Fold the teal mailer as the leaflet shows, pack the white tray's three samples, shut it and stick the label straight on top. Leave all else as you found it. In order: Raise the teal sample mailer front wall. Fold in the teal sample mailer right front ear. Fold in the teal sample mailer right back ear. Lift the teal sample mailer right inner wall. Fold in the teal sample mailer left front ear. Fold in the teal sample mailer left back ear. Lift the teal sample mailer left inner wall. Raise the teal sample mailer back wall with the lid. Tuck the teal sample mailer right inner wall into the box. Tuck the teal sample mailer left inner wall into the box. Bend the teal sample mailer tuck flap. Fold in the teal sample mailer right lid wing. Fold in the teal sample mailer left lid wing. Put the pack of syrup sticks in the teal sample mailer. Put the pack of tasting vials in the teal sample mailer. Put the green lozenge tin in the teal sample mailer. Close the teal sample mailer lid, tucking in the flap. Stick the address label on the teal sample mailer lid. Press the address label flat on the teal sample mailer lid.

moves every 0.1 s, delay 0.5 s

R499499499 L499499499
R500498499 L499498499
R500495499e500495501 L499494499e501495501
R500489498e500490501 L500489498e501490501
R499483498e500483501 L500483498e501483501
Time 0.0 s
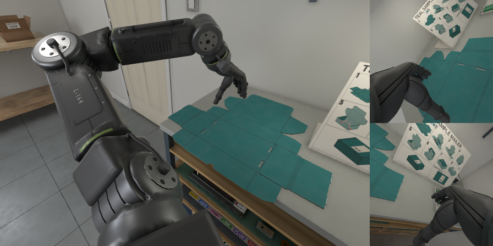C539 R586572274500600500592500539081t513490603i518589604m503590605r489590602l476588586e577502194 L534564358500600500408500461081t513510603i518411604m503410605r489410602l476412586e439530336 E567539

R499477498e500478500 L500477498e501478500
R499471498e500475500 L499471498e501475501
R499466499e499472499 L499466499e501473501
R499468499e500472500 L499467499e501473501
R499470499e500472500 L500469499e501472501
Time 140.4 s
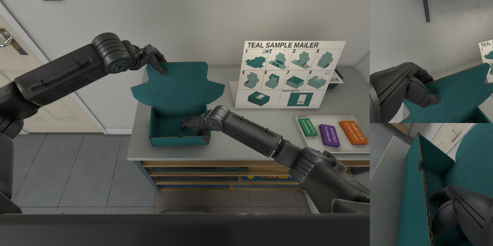C557 R506660339500600500416500554067t513499605i517580606m504578605r490581602l477581589e584606281 L482593364554584509505508400016t513476605i518447605m503447605r489449603l477446592e398570293 E500557

L501500499502500500500t500494498i500504499m500502499r501504500l501506500
L501501496512500501500t502481491i499510495m501504497r501504498
L501502493525500501500t504470483i498514492m501507495r501505498
L501503491535500501500t504466480i498515491
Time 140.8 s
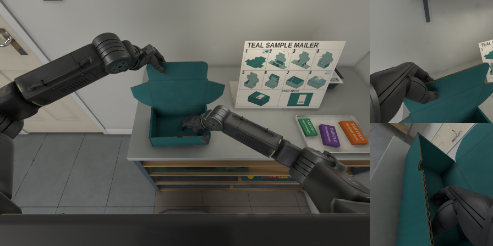C557 R506660339500600500416500554067t513499605i517580606m504578605r490581602l477581589e584606281 L482593364554584509505508400002t513469605i518454606m503454606r489456602l476453592e398570293 E500557

L502504490540500501500t504466481i497518491m500508497l501502499e492538473
L503506490543500501500i494520490r501504498e498546470
L502509491545500502500t502469483m501509496e505554466
L502513494543499502500i498522489e512559463
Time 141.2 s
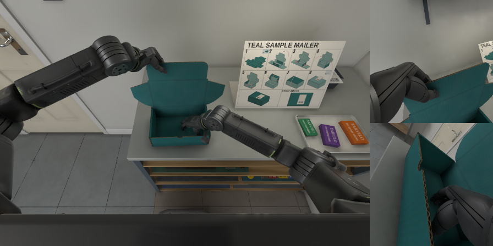C557 R506660339500600500416500554067t513499605i517580606m504578605r490581602l477581589e584606281 L482593363553583518505518402000t513467605i519457606m504457604r489458602l477458592e396572291 E500557

L502516497541499502500e521562462
L501521500537499501500e529561462
L501525502534499501500e533555465
L500529505530499502500e532541477
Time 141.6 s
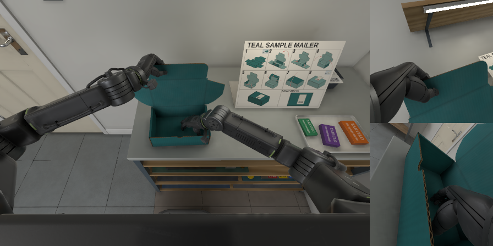C557 R506659339500600500416500554067t513500605i517580606m504578605r490581602l477581589e584606282 L482594362552567553504560420000t514466604i518455606m502458605r490459602l477459592e395585283 E500557

L501532508527499502500e526523494
L501533511526500502500t501470483m502510494l502503499e521509511
L501533513525500501500r501507497l503504498
Rt500499500 L501531514524501501500
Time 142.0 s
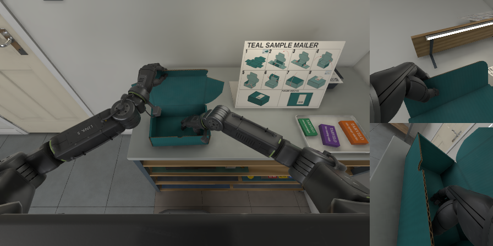C557 R506659339500600500416500554067t512500605i517580606m504578605r490581602l477581589e584606282 L482596362551543574503586448000t514466604i517455606m503458605r490459602l477459592e399598274 E500557

L501526512520501501500t501476488i499515493m497508495r501506497l502504499
L501508502505501500500t501490497i500504499m498503499r501502499l500501500
L500490489489501499500t501499499i500498500m500499500r501500500l500499500
L494478474481500498500t501500499i500498500m501499500r500499500
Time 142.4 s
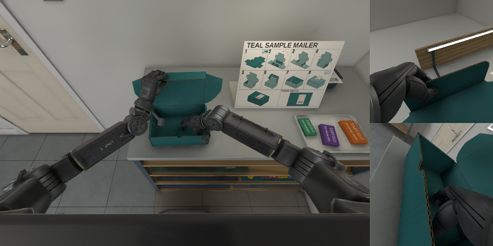C557 R506660339500600500416500554067t512500605i517580606m504578605r490581602l477581589e583606282 L481605366549516586501598481000t514466604i517456606m507456606r489456603l477456592e409608273 E500557

L489474461482501499500t501498499i500499500m500501500r500501500l500501500
L485476451485501499500t500498500m500501500r500501499l500501500
L485479445487501499500t500502500i500497500m501497500r500497500l501499499
L490482440485501499500t500509500i500489499m501489500r500491499l500487499
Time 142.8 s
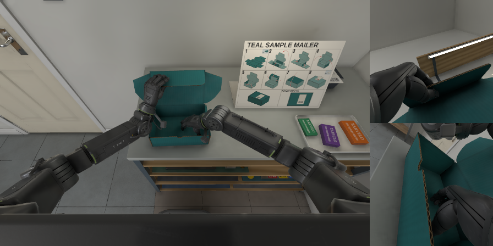C557 R506659339500600500416500554067t513499605i517580606m504578605r490581602l477581589e583606282 L481609368550504587500600495000t512468605i517457606m506455606r489455603l476455593e414608277 E500557

L495484441484501499500t499516499i500483498m500486500r500483500l499480499
L500489455487501499500t499517500i500483500m499487500r500482499l500482500
Lt499513500i500487500m497489499r501488499l500489500
Lm498493499r500493499l500493500
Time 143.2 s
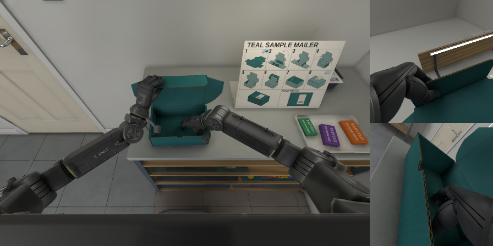C557 R506659339500600500416500554067t513500605i517580606m504578605r490581602l477581589e584606282 L477601353550522584501596474002t514468605i518454606m507453606r489454603l477455593e401607261 E500557

L501500498499500500500m498495499
hold
Lm499499500
Lm499500500
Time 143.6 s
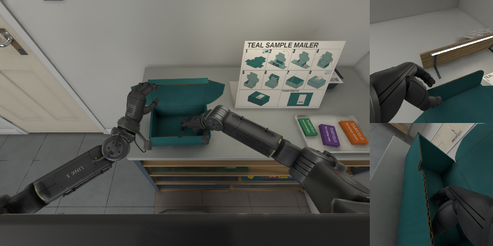C557 R506659339500600500416500554067t512500605i517580606m504578605r490581602l477581589e584606282 L476598339551533580502592460034t513484604i518437605m507438606r489436603l477435592e395605251 E500557

R503496497 L501502499494498501500t500501500i500499500m499499500l500499500
R503475494e511491503 L501506497484495503500
R502451495t500506500i500496500m500497501r500491500l500493503 L503511493474492505500t500502500i500498500r500499500
R499428498t500511500i500493500m500495500 L503515490467491507500i500499500e494486523
R508428500497504505500 L504518488464491508500i500499500m500499500r500498500l500499500e499489529
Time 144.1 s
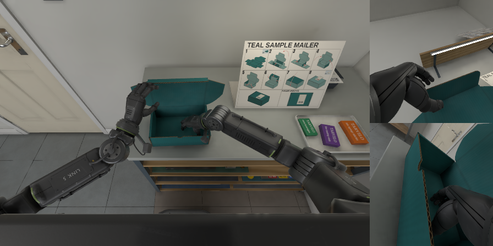C557 R506659339500600500416500554067t513499605i517580606m504578605r490581602l477581589e584606282 L476598337551534579502591459044t512489605i518433605m504432605r489432602l477430592e394605250 E500557

R527441502492510513500t500498499i500499499m500497499r500500499l500496501 L503520488463491509500e505492533
R546459504487516521500t500500499i500496500m500495500r500496500l500496500 L504523491465496512500
R558471507484520525500t500501499i500496500m500495500r500495500l500496500 L506527495468504517500
R562479509483522527500t500504500i500495500m500495500l500497499 L508529499471512520500
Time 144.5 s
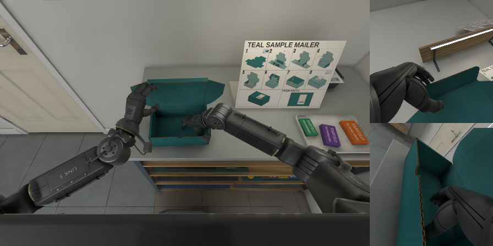C557 R506651337500600500416500554063t513503605i517578606m503578606r490576603l477578591e587602282 L476600336545549575503583444046t512490605i518431605m503431605r489431602l477429592e392602252 E500557

R563484511483523528500t500505500i500496500m500495500r500495500l500496500 L507531503473516521500
R561487513483523528500t500505500i500495500m500495500r500495500l500496500 L507532504473518521500
R558489516483523528500t500504500i500495500m500495500l500497500 L506532505473519520500
R552491521483523528500t500504500i500495500m500496500l500498500 L507530504478522518500t500501500i500499500m500499500l500499500
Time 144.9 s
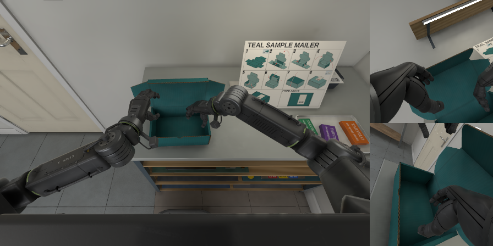C557 R515633338485599492423493564053t513507605i517573605m503572605r490571602l477571592e599596279 L476608333533578553502555417048t512491605i518431605m503430605r489430602l477428592e394600262 E500557

R543493529483523527500t500504500i500498500m500499500 L508526504486527514500
R534495534484522527500t500501500i500498500m500499500r500499500l500499500 L509522504494532509500t500502500i500498500m500498500r500499500l500499500
R528496537484522527500t500502500i500498500m500499500 L508520505499535505500m500499500
R521496543484522526500t500501500i500499500 L508519505501537503500i500498500m500499500r500498500l500499500
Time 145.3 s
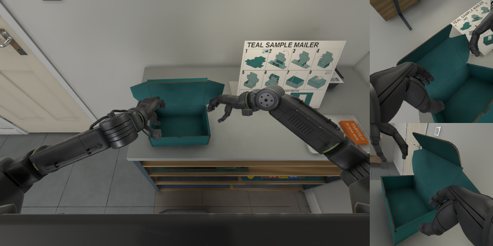C557 R533627342453586482445487582041t513513604i517567606m503566605r490565602l477567592e608593268 L478619333518596521477525406048t512491605i518431605m503430605r489430602l477428592e396595274 E500557

R511497554485521525500t500501500 L508519505502538502500m500499500
R503498551488516519500t500499500 L507515504502531501500
R498500535493510512500t500499500 L504509503501520501500l500499500
Ll500500499
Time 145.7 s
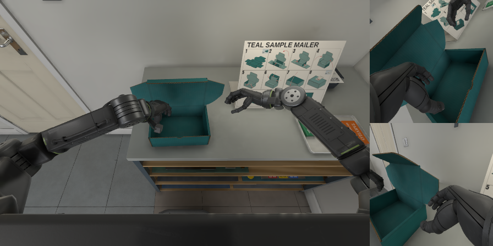C557 R545624350428567482467490594035t513516604i517563605m503564605r490564602l477565592e608594266 L480627333506600502452505413050t512492605i518430605m503429605r489429602l477427592e397592279 E500557

R497499504
hold
Ll500499500
R499499501 L500503499t500503500i500498500m500497500r500497500l499495499
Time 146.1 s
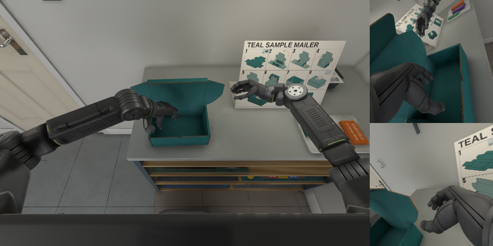C557 R550623368408539492492502600034t513516604i517562605m503563605r490563602l477565592e598599275 L483634335503600501419503442052t512493605i518428605m503428605r489428602l477426592e398588283 E500557

R495499510 L502516501499500501500t500504500i500497500m500496500l499494498
R489499518 L504532502498500503500t500503500m500498500l499496499
R483501522 L505544503t501505500i500495500m500496500r501495500l500495498e515514503
R478502521 L504549504t501503500i500497500m500498500r501497500l500496499
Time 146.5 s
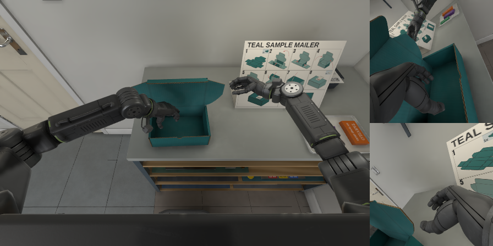C557 R549623370407537494495504600034t513516604i517562605m503563605r490563602l477565592e597599275 L483634335503600501416503446052t512493605i518428605m503428605r489428602l478428593e399588284 E500557

R474505515 L502548506500498501500t500505500i500495500m500495500r500495500l500495498
R471506507 L501544507500497500500t500504500
R469506496e492504501 L500536506501497500500
R471502486t500498500i500503500m500503500r500502500l500502500 L500528505501498500500
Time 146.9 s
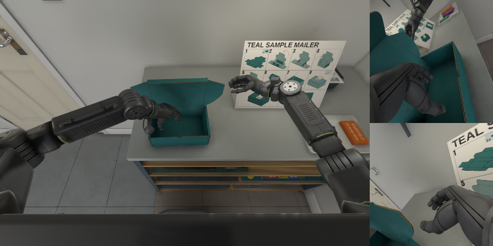C557 R547622374407537494495504600034t513516604i517562605m503563605r490563602l477565592e593599280 L484640336501600500416501446059t512496605i518425605m503425605r489425602l477424591e402591284 E500557

R481501477 L499517502
R492500470t500498500r500502500l500502500 L499509500
R498501468t500496500i500503500m500503500r500504500l500504500 Lm500497501
R497502469m500502500r500503500l500503500
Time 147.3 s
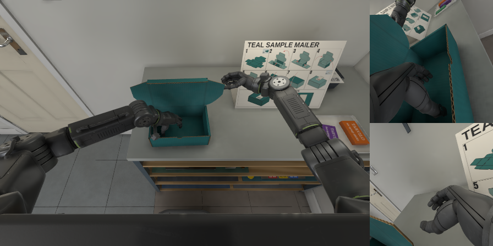C557 R540624378407537494495504600034t513516604i517562605m503563605r490563602l477565592e589599284 L485654338500600499417499445068t512501605i518420605m503420605r489420602l477419590e405595284 E500557

R493502472t500492500i500505500m500505500r500505500l500505500 Lt500499500
R489502476t500494500i500501500m500501500r500501500l500501500 Lm499496502
R484501481t500488500i500505500m500505500r500505500l501503500 Lt500498500m499495502
R480499485t501491500i500501500m500501500r500501500l500501500 Lm499494502
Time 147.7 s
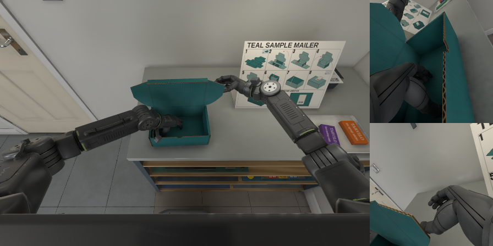C557 R533625372407537494495503600038t513515604i517565605m503565605r490565602l477567592e593602278 L485660340501600500418501443070t512503605i518419605m503421604r489419602l477419589e408597285 E500557

R475498489t502489500i500503500m500503500r500503500l500502500 Lt500497500m499493502
R473496492t502497500i500498500m500498500r500498500l500498500
R472496496t502506500m500499500 Lm499492502
R473496499t502513499i500495500m500497500r500495500l500496500 Lt500497501
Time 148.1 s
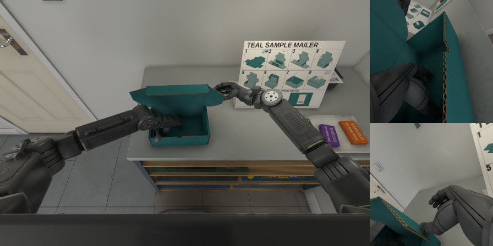C557 R531626364407537494495503600044t512513604i517569606m503569605r490569602l477571592e596603272 L485660341501600501418501443070t513504604i518420605m504422604r489419602l477419589e408597285 E500557

R476498501t502519497i500492499m500496499 Lt500497501m499492502
R478499503t502518497i500491499m500494499r500495500l500495500e494498510 Lt500497501m499491502
R481500504t502518496i500490498m500493499r500496500 Lt500497501
R483500505t501508499i500494499m500496500r500495500l500495500
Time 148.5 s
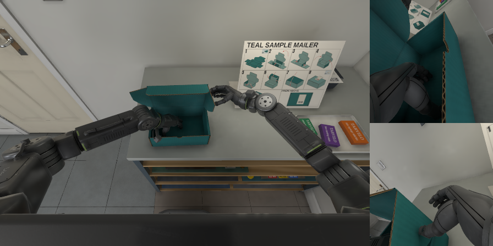C557 R525625360407537494495503600052t511507604i517571606m503571605r490571602l477573592e597603272 L485660341501600501418501443070t513503604i518419605m504422604r489419602l477419589e408597285 E500557

R486500506t501501501m500497501r500493500l500494500 Lm498490501
R489500505t501500501i500496500m500497501l500494500
R493500504t501501500m500497500 Lt500497500m498489501
Rt501505499i500497500m500496499r500497500l500497500
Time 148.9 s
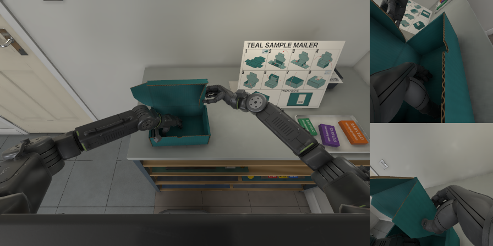C557 R518624360407537494495503600030t512522603i517564605m503566604r490566602l477568592e595603275 L485660341501600501418502443070t513503604i518419605m504421605r489419602l477419589e408597285 E500557

Rt501503499r500496500l500497500 Lm498488500
Rt501501500i500499500m500499500
Rt501500500r500498499l500498500 L499509500
Rt500498501i500501501 Lm498488500
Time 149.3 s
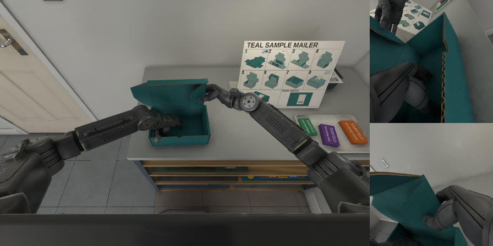C557 R513624362407537494495503600020t512527603i517558604m503560605r490559602l477560592e592603278 L485660341501600501418502443070t513502605i518419605m504421605r489419602l477419589e408597285 E500557

R498501501t501502500i500498500m500499500r500498499
R496501503r500499500 Lm498487500
R495501504t501507498i500496499m500498500
R494501505t502511496i500494498m500497499r500498500
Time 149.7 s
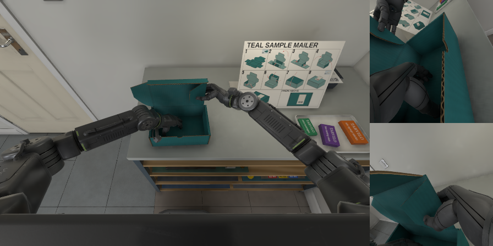C557 R512624362407537494495503600018t512528603i517557604m503558604r490556603l477557592e592603278 L485660341501600501418502443070t513502604i518419605m504421605r489419602l477419589e408597285 E500557

R494501505t502512496i500494498 Lm499493501
R495500505t501503500i500498500m500499500 Lm499495501
R496500504t500499501r500499500l500498500 Lt499496501m499498501
R496500504t500499501i500498500m500499501 Lt499494501i500502500m501500500
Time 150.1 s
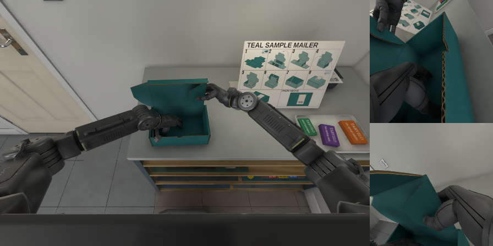C557 R511624363407537494495503600016t513528603i517555605m503557604r490556602l477556592e591603278 L485660341501600501418501443073t513503604i518419605m503416605r489419602l477419589e408597285 E500557

R497500504i500499500m500499500l500498500 Lt500490501i500504501m501503500
Rt501503499i500498500m500498500r500499500l500498500 Lt500484501i500507501m501505501
Rt501504499l500498500 Lt500482501i499508501m501506501
Lt500483501i499507501
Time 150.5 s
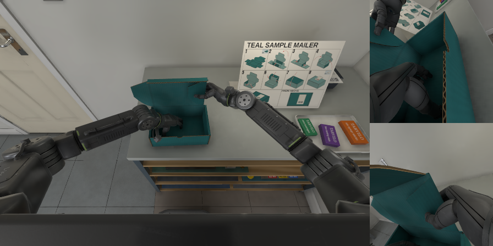C557 R510625364407537494495503600009t513533602i517553604m503555604r490554602l477555592e590604280 L485660341501600501418501443075t513503604i518419605m502411605r489419602l477419589e408597285 E500557

Rm500499500r500499500l500499500 Lt500486501i499506501
Ri500498499l500499500 Lt500489501i500504501
R500500500t500502500i500499500 Lt500494500i500502500m500502500
R502500500t500499500i500500501r500501500l500501500 Lt500497500i500501500
